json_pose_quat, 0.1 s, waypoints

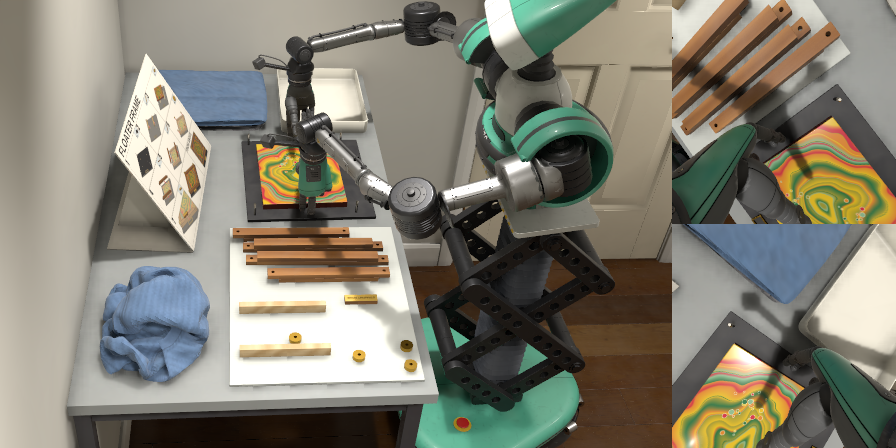R 497 -361 63, -1 67 -74, -5 -74 -67, 96, tips 15 -12 123, 24 106 124, 6 106 125, -10 41 66, -22 39 59. L 495 -141 68, -3 -74 -67, 5 -67 74, 96, tips 15 12 123, 24 -106 124, 6 -106 126, -10 -40 67, -21 -39 59. Base. Camera 721 1500 1300, -14 -76 -63, -99 13 7
{"right": {"position": [0.497, -0.361, 0.063], "rotation": [0.360, -0.933, 0.022, 0.012], "gripper": 0.096, "thumb": [0.015, -0.012, 0.123], "index": [0.024, 0.106, 0.124], "middle": [0.006, 0.106, 0.125], "ring": [-0.010, 0.041, 0.066], "little": [-0.022, 0.039, 0.059]}, "left": {"position": [0.495, -0.141, 0.068], "rotation": [0.406, 0.913, 0.014, -0.025], "gripper": 0.096, "thumb": [0.015, 0.012, 0.123], "index": [0.024, -0.106, 0.124], "middle": [0.006, -0.106, 0.126], "ring": [-0.010, -0.040, 0.067], "little": [-0.021, -0.039, 0.059]}, "base": [0.000, 0.000, 0.000]}

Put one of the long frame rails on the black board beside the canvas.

{"right": {"position": [0.498, -0.358, 0.085], "rotation": [0.359, -0.933, 0.022, 0.009], "gripper": 0.095, "thumb": [0.016, -0.012, 0.123], "index": [0.023, 0.106, 0.124], "little": [-0.021, 0.039, 0.059]}, "left": {"position": [0.498, -0.127, 0.085], "rotation": [0.404, 0.914, 0.015, -0.022], "middle": [0.006, -0.107, 0.126], "little": [-0.021, -0.039, 0.060]}}
